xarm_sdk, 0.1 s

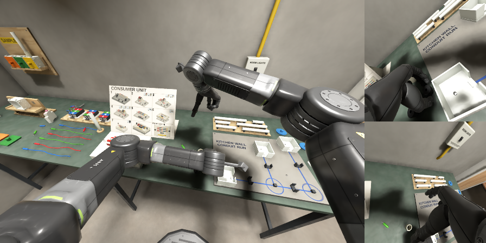R 549 1 256, -7 11 -99, 77 -63 -13, 96, tips 15 -13 123, 24 107 124, 6 107 125, -11 41 73, -22 39 70. L 418 -63 28, 0 0 -100, -100 0 0, 34, tips 15 -22 124, 24 -71 125, 6 -71 125, -10 -40 66, -21 -39 60. Base. Head 10 39. Camera 88 14 575, 75 13 -65, 17 -99 0
right.set_servo_cartesian([548.9, 0.8, 256.4, -172.6, -2.4, 50.5])
right.set_gripper_position(850)
right.move_thumb(15.0, -13.1, 122.7)
right.move_index(23.6, 106.6, 123.8)
right.move_middle(6.1, 107.0, 125.1)
right.move_ring(-11.1, 40.8, 72.6)
right.move_little(-21.7, 38.9, 70.3)
left.set_servo_cartesian([417.7, -62.9, 27.6, -179.8, -0.2, -90.2])
left.set_gripper_position(299)
left.move_thumb(15.0, -22.4, 124.2)
left.move_index(23.5, -71.0, 125.3)
left.move_middle(6.0, -71.3, 125.4)
left.move_ring(-9.7, -40.0, 66.4)
left.move_little(-21.0, -39.0, 59.9)
base.move(0.0, 0.0, 0.0)
head.move(9.7, 39.0)

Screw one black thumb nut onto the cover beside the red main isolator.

right.set_servo_cartesian([548.8, 0.6, 256.4, -172.6, -2.3, 50.5])
right.move_thumb(15.1, -12.6, 122.9)
right.move_index(23.7, 106.3, 123.9)
right.move_middle(6.2, 106.2, 125.5)
right.move_ring(-10.2, 39.6, 66.7)
right.move_little(-21.4, 38.9, 61.0)
left.move_thumb(14.9, -22.2, 124.2)
left.move_index(23.5, -70.8, 125.4)
left.move_middle(6.0, -70.7, 125.1)
left.move_ring(-9.7, -40.0, 66.6)
left.move_little(-21.2, -38.9, 59.8)
head.move(9.6, 38.9)
